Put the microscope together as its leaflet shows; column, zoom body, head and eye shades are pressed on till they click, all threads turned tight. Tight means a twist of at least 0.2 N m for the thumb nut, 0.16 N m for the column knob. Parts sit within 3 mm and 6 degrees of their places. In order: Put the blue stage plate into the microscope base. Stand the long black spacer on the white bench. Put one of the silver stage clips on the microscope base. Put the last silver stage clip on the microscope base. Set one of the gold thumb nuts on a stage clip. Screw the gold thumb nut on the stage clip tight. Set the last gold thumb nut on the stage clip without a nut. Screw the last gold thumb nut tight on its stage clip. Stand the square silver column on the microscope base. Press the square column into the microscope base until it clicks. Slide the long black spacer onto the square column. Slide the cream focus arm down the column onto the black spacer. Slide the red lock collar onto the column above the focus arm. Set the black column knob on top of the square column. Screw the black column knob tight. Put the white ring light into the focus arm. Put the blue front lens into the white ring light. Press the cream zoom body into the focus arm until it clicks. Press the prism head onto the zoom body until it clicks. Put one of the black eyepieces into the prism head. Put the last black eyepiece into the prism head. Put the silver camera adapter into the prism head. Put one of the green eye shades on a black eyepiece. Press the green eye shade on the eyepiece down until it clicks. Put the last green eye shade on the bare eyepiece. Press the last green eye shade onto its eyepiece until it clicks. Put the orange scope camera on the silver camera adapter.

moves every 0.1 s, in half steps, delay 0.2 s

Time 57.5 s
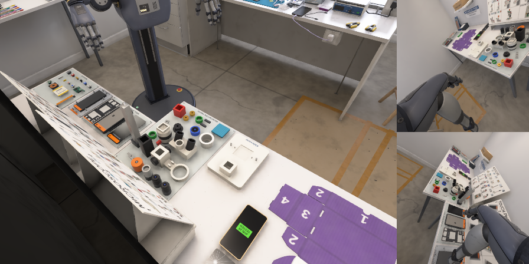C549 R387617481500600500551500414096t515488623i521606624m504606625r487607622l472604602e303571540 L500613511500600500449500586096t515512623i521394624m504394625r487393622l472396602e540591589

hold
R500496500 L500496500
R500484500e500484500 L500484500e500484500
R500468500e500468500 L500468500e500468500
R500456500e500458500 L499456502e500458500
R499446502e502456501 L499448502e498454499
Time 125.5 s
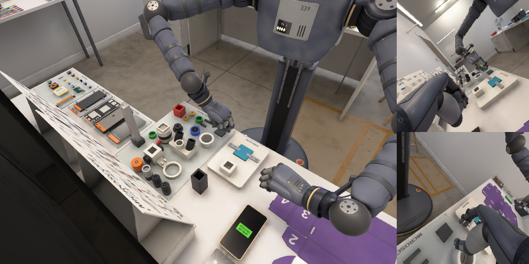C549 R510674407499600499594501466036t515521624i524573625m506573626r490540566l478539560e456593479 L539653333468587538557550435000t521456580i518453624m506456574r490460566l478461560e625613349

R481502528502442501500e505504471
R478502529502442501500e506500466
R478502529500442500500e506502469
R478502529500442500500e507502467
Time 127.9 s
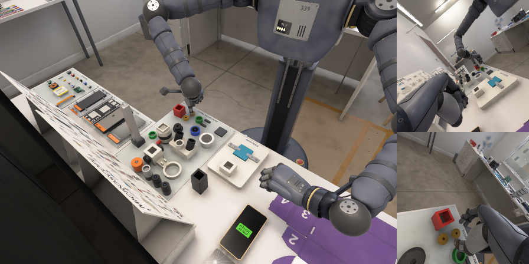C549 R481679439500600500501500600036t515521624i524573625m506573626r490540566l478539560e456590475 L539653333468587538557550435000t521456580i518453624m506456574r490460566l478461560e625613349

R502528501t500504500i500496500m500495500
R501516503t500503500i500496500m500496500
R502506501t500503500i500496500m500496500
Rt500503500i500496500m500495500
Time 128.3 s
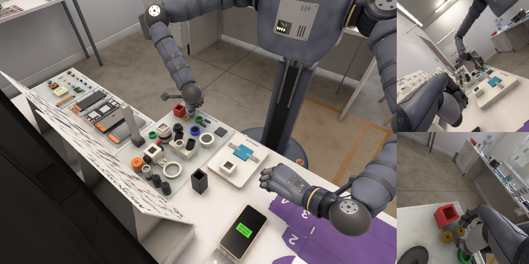C549 R481685439500600500501500600028t515525624i524568625m506567625r490540566l478539560e457594473 L539653333468587538557550435000t521456580i518453624m506456574r490460566l478461560e625613349

Rt500503500i500496500m500496500
Rt500503500i500496500m500501500
Rt500499500i500496500m500501500
Rt499500500i500501500m500499500
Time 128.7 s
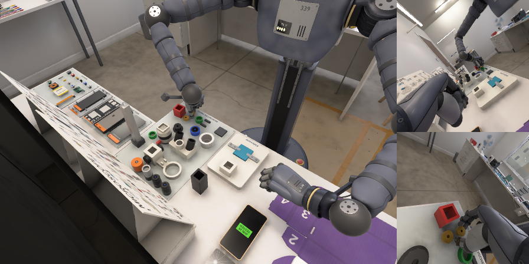C549 R481686439500600500501500600021t515528624i524564625m506563625r490540566l478539560e457594473 L539653333468587538557550435000t521456580i518453624m506456574r490460566l478461560e625613349

Rt500507498i499498499m500496499r500500499l501500499
Rt501513497i499496498m500494498r500500497l501500497
Ri499495499m500494498
R503498499500502500500m499493498r500500497l501500497
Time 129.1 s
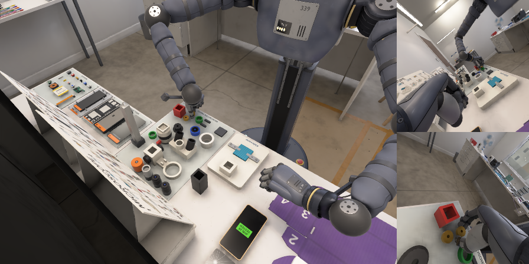C549 R481685439500600500501500600019t515528624i523563625m506563625r490540566l479539559e457594473 L539653333468587538557550435000t521456580i518453624m506456574r490460566l478461560e625613349

R512482488500506500500i499495498m499493497r500500497l501500497
R523466472500510500500t501511497i499494498r500500497
R542464448500516500500t501512497m500493497r500500497l500500498
R557468427500524500500r500500497l500500498e522498427
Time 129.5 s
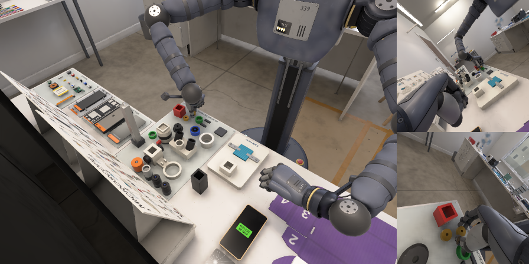C549 R483683437500600500504500600018t515529624i523562625m506563625r490540562l480539555e457594472 L539653333468587538557550435000t521456580i518453624m506456574r490460566l478461560e625613349

R565474417500532500500t501513496l500501498
R565478417500538500500t500514496r500501497l500501498
R565480420500542500500t501515496i499494498m500492497
R563480419500542500500i499493498l500501499
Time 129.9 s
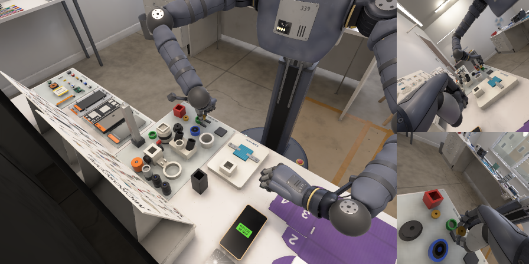C549 R495676422500600500523500597018t515529624i523562625m506563625r491540559l479539553e461593461 L539653333468587538557550435000t521456580i518453624m506456574r490460566l478461560e625613349

R565482417498540499500t501515495r499501499e539508433
R567484417498538499500l500501499
R565486417500532500500r499501499l500501499
R559496426500524500500
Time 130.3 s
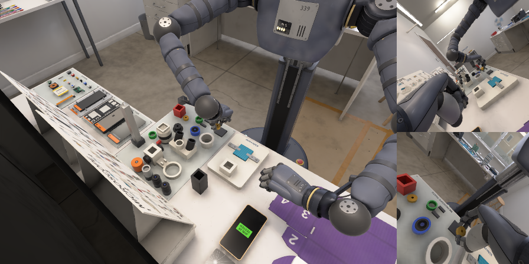C549 R509672404500600501551499586017t515530624i523561625m506563625r490541557l479541552e468595448 L539653333468587538557550435000t521456580i518453624m506456574r490460566l478461560e625613349

R540514451498516499500
R520530477r500502499
R506526494497502501500
R502510501
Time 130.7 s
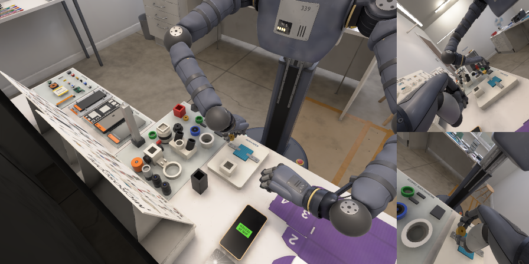C549 R519673390501600501565499576017t515530624i523562625m506563625r490542556l478542551e477598438 L539653333467587538557550435000t521456580i518453624m506456574r490460566l478461560e625613349

hold
R501500503500500500500
R501500503e507498492
Re507498492
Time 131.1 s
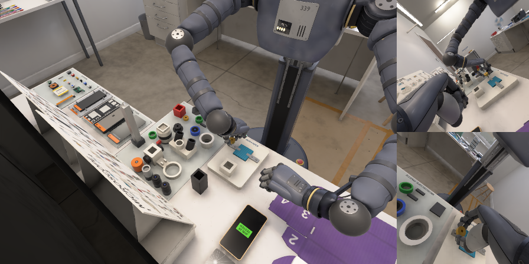C549 R520675390500600500565499576017t515530624i523562625m506563625r490543555l478542551e479600437 L539653333468587538557550435000t521456580i518453624m506456574r490460566l478461560e625613349

hold
hold
R500506504501500498500
R499514506500500496500
R499520506
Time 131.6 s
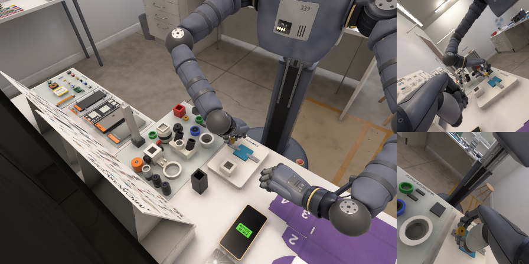C549 R520675390501600501565499576017t515530624i523562625m506563625r490543555l478542551e479600437 L539653333468587538557550435000t521456580i518453624m506456574r490460566l478461560e625613349

R500520504
R502512504
hold
R501504503
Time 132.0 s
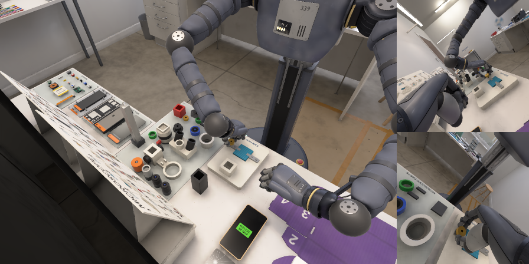C549 R519678390503600501565498576017t515530624i523561625m506563625r490543555l478542551e479602437 L539653333468587538557550435000t521456580i518453624m506456574r490460566l478461560e625613349

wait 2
R502504504500546500500e481506524
R502504504500586500500t500511497i500495498m500493497
R502504504501568498500t500504499i500499499m500498499
Rt500499500i500501500m500501500
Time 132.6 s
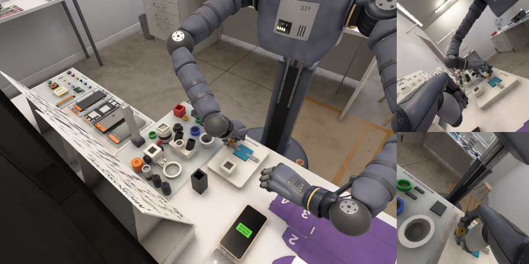C549 R520679390502600501573498568017t515530624i523561625m506562625r490543555l478542551e477602439 L539653333467587538557550435000t521456580i518453624m506456574r490460566l478461560e625613349

R502504501500506500500t501498500i499503500m500502500
Rt501497500i500504501m500503500
Rt501496500i500505500m500504500
Rt500494500i500508500m500507500r500498504l500499504
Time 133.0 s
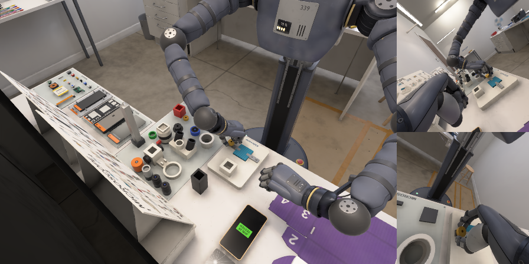C549 R520679391503600500590497543021t514528624i523562624m507564625r490543555l478542551e472603446 L539653333468587538557550435000t521456580i518453624m506456574r490460566l478461560e625613349

Rt500496500i500507500l500499503
Rr500498507l501498506
Rr500500504l500500503
R502500504r500500502l500500503
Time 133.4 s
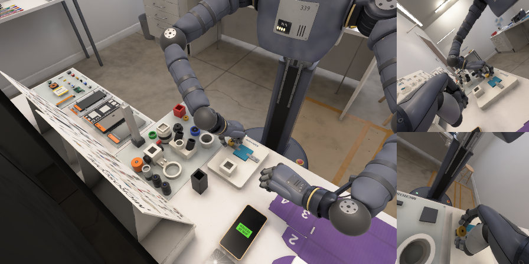C549 R520679391503600500590497543033t515522624i523571625m507571625r490542559l478541553e472603446 L539653333468587538557550435000t521456580i518453624m506456574r490460566l478461560e625613349

R509498517r500500502l500500502
R518496529r500500502
R522498529r500500502e495496504
R525500521t501502500r500500502l501500501
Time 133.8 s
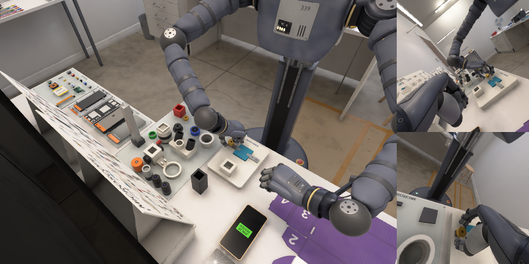C549 R520679391503600500590497543035t515522624i523572625m507572625r490541563l478540557e472603447 L539653333468587538557550435000t521456580i518453624m506456574r490460566l478461560e625613349

R528500512t501505500
R529500505500502500500t500508500r500499501
R528500496t497510500l500499501
R526502487500500500500t494511499
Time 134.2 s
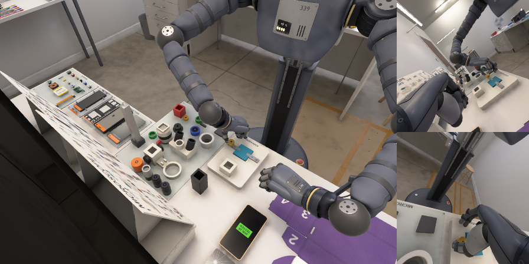C549 R524678396503600500590498543042t518515625i523572625m507572625r490541565l479540559e470602448 L539653333468587538557550435000t521456580i518453624m506456574r490460566l478461560e625613349

R519502479t492509499
R513502473t488511498
R504502473498498499500t487511498
R500502472t482510498
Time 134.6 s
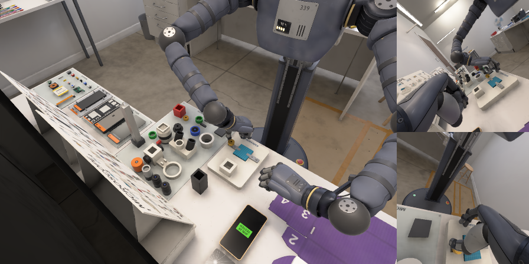C549 R527678395502600501591498541040t527517625i523572625m507572625r490540566l478539560e472603446 L539653333468587538557550434000t521456580i518453624m506456574r490460566l478461560e625613349

R495502476t479507499 L505502499
R491500481497498501500t476504500
R487500486t474500500
R488500493t472496500
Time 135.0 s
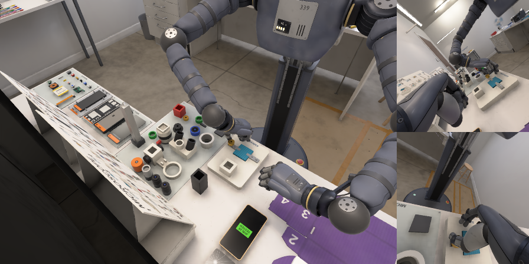C549 R525679393502600501591498540029t532528623i523572625m507572625r490540566l478539560e473603445 L539652334468587538557550434000t521456580i518453624m506456574r490460566l478461560e625613349

R493500500t469492499
R499500506t470489498
R509500505497500501500t472488498e499494497
R518500501t476488497
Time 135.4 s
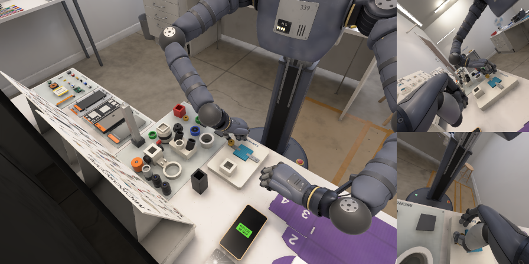C549 R522679394501600501591499541024t522533623i523572625m507572625r490540566l478539560e471603447 L539652334468587538557550434000t521456580i518453624m506456574r490460566l478461560e625613349

R524500495t479490497
R527500490t480492497
R527500481t481495497
R528500472t481498498 L503504499
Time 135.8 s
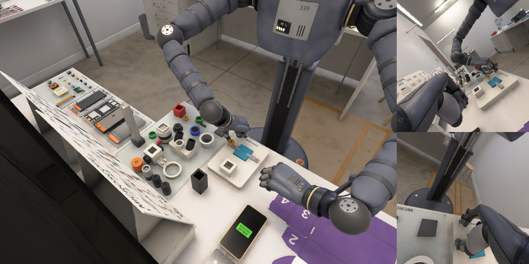C549 R524679397500600501592499540036t513521624i523572625m507572625r490540566l478539560e470602449 L539652333468587538557550435000t521456580i518453624m506456574r490460566l478461560e625613349

R523500465
R516500461497498498500t477503497
R505502459t474504497
R498502460496496500500t471504497
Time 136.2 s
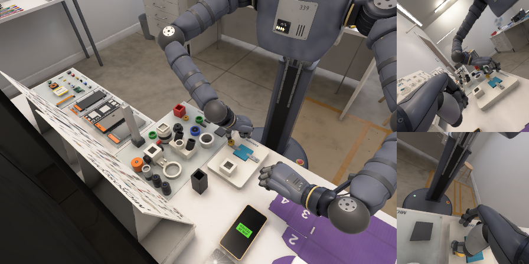C549 R527679396500600501592499539042t521515625i523572625m507572625r490540566l478539560e471602447 L539652334468587538557550434000t521456580i518453624m506456574r490460566l478461560e625613349

R492502463t469502497
R489504468t467500496 L506506494
R488504477t467496496
R487502486t467492497 L503504495
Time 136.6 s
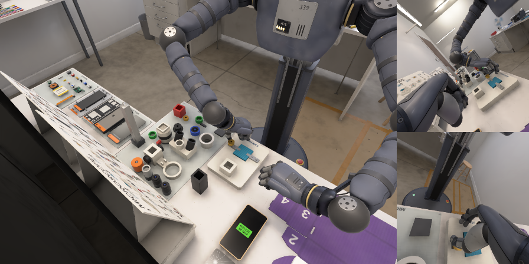C549 R525678394500600501593500537032t527525624i523572625m507572625r490540566l478539560e472603446 L539652334468587538557550434000t521456580i518453624m506456574r490460566l478461560e625613349

R499500497498496499500t471499496
R503502518t498502499 L503500502
R505500526t516502503e497500505 L502498508
R509500524t519502503e499498502 L498498511
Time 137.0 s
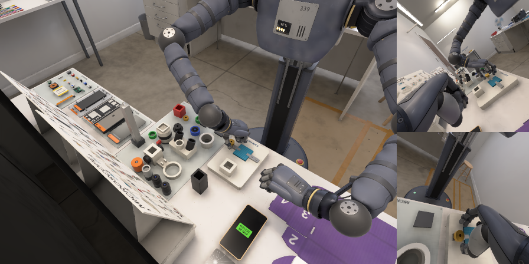C549 R523679391500600500592500539038t495519621i523572625m507572625r490540566l478539560e471603446 L539653332468587538557550435000t521456580i518453624m506456574r490460566l478461560e626613349

R509502517t521505503e501500498
R508504514503500499500t520511501e504506498
Rt515516500e505506496
Rt508516498
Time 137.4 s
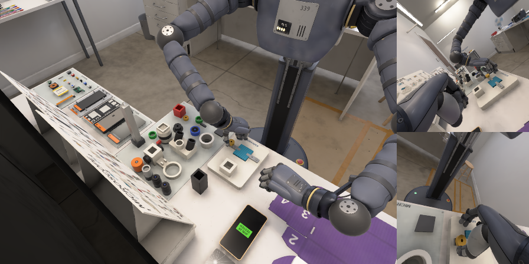C549 R523679394500600499592501539047t507510624i523572625m507572625r490540566l478539560e470602448 L539653333468587538557550435000t521456580i518453624m506456574r490460566l478461560e625613349

R506500501t503512498 L505500503
R507500500t497501500
R514502499t494495501
R520502498t493494501
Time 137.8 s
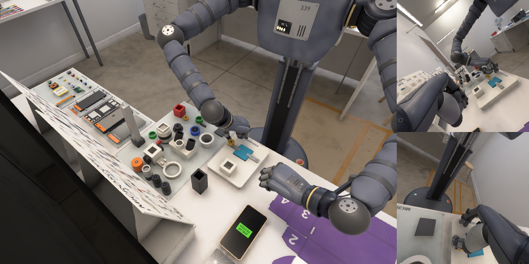C549 R524679396500600500592500539030t522527623i523572625m507572625r490540566l478539560e470602448 L539653333468587538557550435000t521456580i518453624m506456574r490460566l478461560e625613349

R521500492t492495500
R519500483t490497500
R511502474t488497500
R501502470t486495500
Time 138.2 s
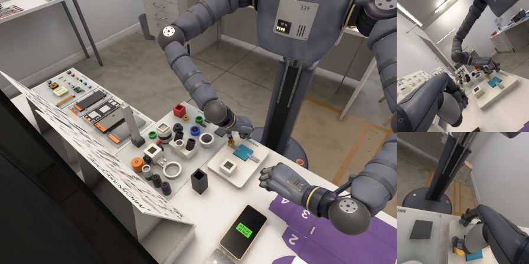C549 R527679396500600501592500539034t522523624i523572625m507572625r490540566l478539560e471602447 L539653334468587538557550434000t521456580i518453624m506456574r490460566l478461560e625613349

R488502472t485491500
R477506480t489486501
R474506494t495487501
R478502506t501493501
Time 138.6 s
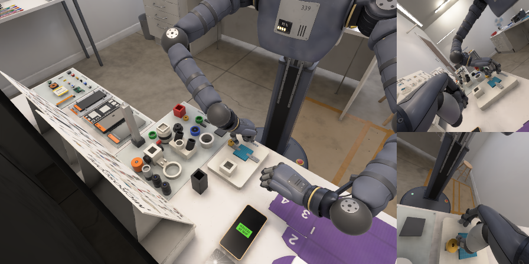C549 R529678391500600500592500539029t511528623i523572625m507572625r490540566l478539560e473603444 L540653333467587538557550435000t521456580i518453624m506456574r490460566l478461560e625613349

R483500513t506502501
R489500519t508504500e494496506
R494502522t506505500
R502502524t506505500
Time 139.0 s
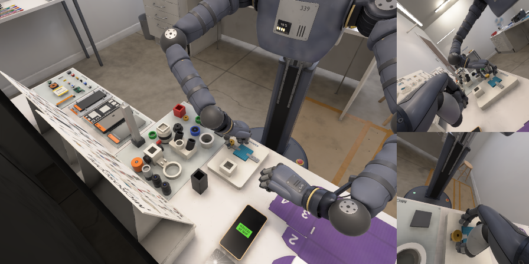C549 R523679391500600500592500539040t509517624i523572625m507572625r490540566l478539560e472603445 L539653333468587538557550435000t521456580i518453624m506456574r490460566l478461560e625613349

R513502526t506507500
R523500520t506508499
R528500512t504511499
R530502501t501512499
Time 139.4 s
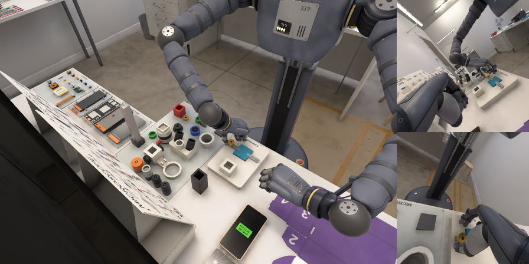C549 R523679394500600500592500539042t514515625i523572625m507572625r490540566l478539560e470602448 L539653333468587538557550435000t521456580i518453624m506456574r490460566l478461560e625613349

R526502492t497511499
R521500484t494509499
R512500475t491505499
R502502473t489499500
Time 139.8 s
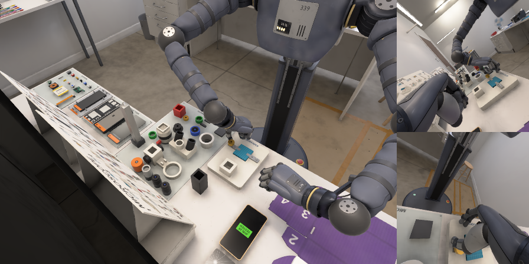C549 R527679395500600501592500538033t524524624i523572625m507572625r490540566l478539560e471603447 L539653333468587538557550435000t521456580i518453624m506456574r490460566l478461560e625613349

R491504476t489493501
R481504484t492489501
R476504493t495487502
R476504505t499486502e499494497
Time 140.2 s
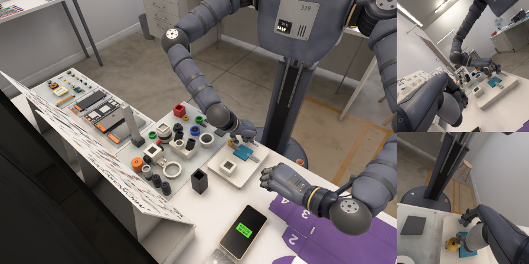C549 R528679391500600500592500539023t515534622i523572625m507572625r490540566l478539560e474603444 L539653333467587538557550435000t521456580i518453624m506456574r490460566l478461560e625613349

R479502513t502487502e495496504
R483502520t505491501
R494502526t507495501
R504502525t505499501
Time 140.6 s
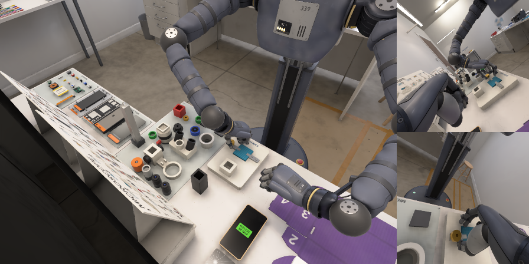C549 R524679390500600500592500539037t507520624i523572625m507572625r490540566l478539560e473602445 L539653333467587538557550435000t521456580i518453624m506456574r490460566l478461560e625613349

R513502521t505503500
R520500514t503505500
R523500509t503508500
R525500501t501511499
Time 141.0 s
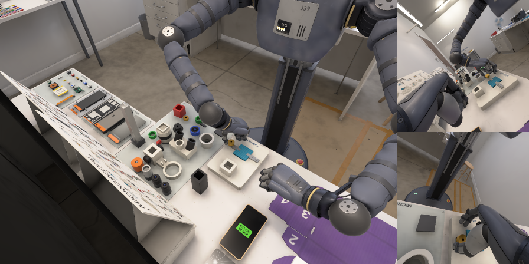C549 R523679395500600500592500539045t514512625i523572625m507572625r490540566l478539560e470602448 L539653333468587538557550435000t521456580i518453624m506456574r490460566l478461560e625613349

R527500493t498513499
R523500484t495514499
R514500476t491512499
R506500474t489513499
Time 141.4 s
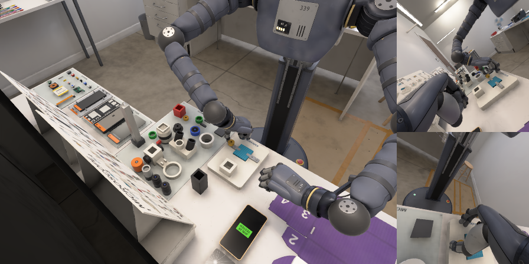C549 R527679395500600500592500538042t523515625i523572625m507572625r490540566l478539560e471603447 L539653333468587538557550435000t521456580i518453624m506456574r490460566l478461560e625613349

R502502473
R501502475t482511498 L505502499
Rt479507498
R508500482t476504499
